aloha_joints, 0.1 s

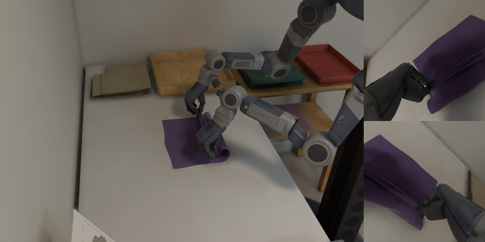R joints 58 28 -66 90 22 -79 11, 481 -259 42, -24 0 -97, 97 -1 -24, 0, tips 14 44 123, 22 49 125, 4 49 126, -12 47 122, -27 49 109. L joints -8 30 -34 77 2 -84 41, 488 -14 47, -24 -1 -97, -97 1 24, 0, tips 17 -37 123, 22 -50 126, 2 -46 125, -12 -47 122, -28 -48 109. Torso joints 622. Base. Camera 778 987 912, -15 -80 -58, -98 18 0
[-0.136, 0.522, -0.602, 1.347, 0.038, -1.467, 0.715, 0.00, 0.017, -0.037, 0.123, 0.022, -0.050, 0.126, 0.002, -0.046, 0.125, -0.012, -0.047, 0.122, -0.028, -0.048, 0.109, 1.020, 0.497, -1.158, 1.575, 0.386, -1.372, 0.193, 0.00, 0.014, 0.044, 0.123, 0.022, 0.049, 0.125, 0.004, 0.049, 0.126, -0.012, 0.047, 0.122, -0.027, 0.049, 0.109, 0.622, 0.000, 0.000, 0.000]

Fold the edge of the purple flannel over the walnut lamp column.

[-0.141, 0.505, -0.609, 1.304, 0.030, -1.434, 0.720, 0.00, 0.019, -0.065, 0.111, 0.018, -0.031, 0.117, 0.005, -0.038, 0.120, -0.012, -0.047, 0.122, -0.028, -0.048, 0.109, 1.015, 0.486, -1.159, 1.537, 0.383, -1.349, 0.183, 0.00, 0.019, 0.069, 0.110, 0.019, 0.032, 0.117, 0.005, 0.040, 0.120, -0.012, 0.047, 0.122, -0.028, 0.049, 0.109, 0.621, 0.000, 0.000, 0.000]
